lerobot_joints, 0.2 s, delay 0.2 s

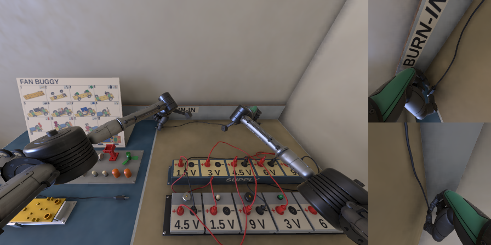R joints 58 25 -44 63 -14 -77 15, 678 -381 28, -8 -80 -59, 100 -10 0, 2, tips 18 34 107, 19 56 108, 6 45 63, -10 43 56, -22 42 51. L joints 80 12 -78 54 34 -78 38, 676 131 7, -14 41 -90, -99 -3 14, 13, tips 18 -27 106, 18 -66 108, 6 -44 74, -10 -40 66, -21 -39 60. Torso joints 214. Base. Head 0 31. Camera 161 0 473, 76 0 -65, 0 -100 0
{"right_j1.pos": 57.7, "right_j2.pos": 25.0, "right_j3.pos": -44.1, "right_j4.pos": 63.2, "right_j5.pos": -14.5, "right_j6.pos": -77.2, "right_j7.pos": 14.6, "right_grip.pos": 2, "right_thumb_x.pos": 17.5, "right_thumb_y.pos": 34.1, "right_thumb_z.pos": 106.6, "right_index_x.pos": 18.6, "right_index_y.pos": 56.5, "right_index_z.pos": 108.3, "right_middle_x.pos": 6.3, "right_middle_y.pos": 45.3, "right_middle_z.pos": 62.7, "right_ring_x.pos": -10.3, "right_ring_y.pos": 42.9, "right_ring_z.pos": 56.1, "right_little_x.pos": -22.3, "right_little_y.pos": 41.5, "right_little_z.pos": 51.0, "left_j1.pos": 80.0, "left_j2.pos": 12.0, "left_j3.pos": -77.7, "left_j4.pos": 53.9, "left_j5.pos": 33.7, "left_j6.pos": -78.0, "left_j7.pos": 38.3, "left_grip.pos": 13, "left_thumb_x.pos": 17.5, "left_thumb_y.pos": -27.4, "left_thumb_z.pos": 106.4, "left_index_x.pos": 17.5, "left_index_y.pos": -66.2, "left_index_z.pos": 107.8, "left_middle_x.pos": 6.4, "left_middle_y.pos": -43.7, "left_middle_z.pos": 74.3, "left_ring_x.pos": -9.6, "left_ring_y.pos": -40.3, "left_ring_z.pos": 66.4, "left_little_x.pos": -21.4, "left_little_y.pos": -39.0, "left_little_z.pos": 59.6, "t1.pos": 214.2, "forward.pos": 0.0, "left.pos": 0.0, "turn_left.pos": 0.0, "pan.pos": 0.0, "tilt.pos": 30.9}

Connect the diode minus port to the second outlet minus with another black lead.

{"right_j1.pos": 57.7, "right_j2.pos": 24.9, "right_j3.pos": -44.1, "right_j4.pos": 63.1, "right_j5.pos": -14.5, "right_j6.pos": -77.2, "right_j7.pos": 14.6, "right_grip.pos": 0, "right_thumb_x.pos": 18.7, "right_thumb_y.pos": 45.3, "right_thumb_z.pos": 100.4, "right_index_x.pos": 20.4, "right_index_y.pos": 45.5, "right_index_z.pos": 101.9, "right_middle_x.pos": 6.3, "right_middle_y.pos": 45.3, "right_middle_z.pos": 62.6, "right_ring_x.pos": -10.7, "right_ring_y.pos": 43.3, "right_ring_z.pos": 56.2, "right_little_x.pos": -21.2, "right_little_y.pos": 41.1, "right_little_z.pos": 51.8, "left_j1.pos": 79.6, "left_j2.pos": 11.3, "left_j3.pos": -77.9, "left_j4.pos": 52.8, "left_j5.pos": 33.3, "left_j6.pos": -77.3, "left_j7.pos": 38.5, "left_grip.pos": 13, "left_thumb_x.pos": 17.5, "left_thumb_y.pos": -27.5, "left_thumb_z.pos": 106.4, "left_index_x.pos": 17.9, "left_index_y.pos": -66.0, "left_index_z.pos": 107.9, "left_middle_x.pos": 6.4, "left_middle_y.pos": -43.8, "left_middle_z.pos": 74.4, "left_ring_x.pos": -9.6, "left_ring_y.pos": -40.4, "left_ring_z.pos": 66.4, "left_little_x.pos": -21.1, "left_little_y.pos": -39.0, "left_little_z.pos": 59.0, "t1.pos": 214.2, "forward.pos": 0.1, "left.pos": 0.0, "turn_left.pos": 0.0, "pan.pos": 0.1, "tilt.pos": 30.9}
